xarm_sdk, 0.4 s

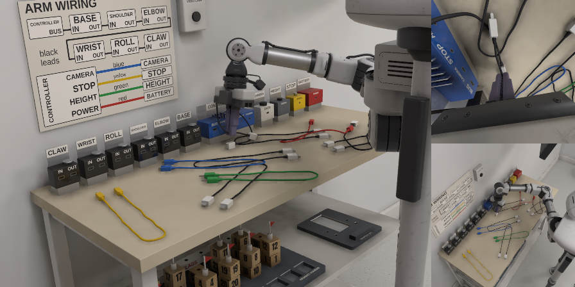R 739 -8 51, -1 20 -98, -100 -5 0, 3. Base. Camera -255 920 460, 72 -63 -31, -67 -74 -6
arm.set_servo_cartesian([739.1, -7.8, 50.6, 179.9, 11.3, -87.3])
arm.set_gripper_position(20)
base.move(0.0, 0.0, 0.0)

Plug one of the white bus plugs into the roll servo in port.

arm.set_servo_cartesian([711.2, -27.7, 75.6, 179.9, 11.2, -87.9])
arm.set_gripper_position(0)
base.move(-0.1, -0.1, 0.0)
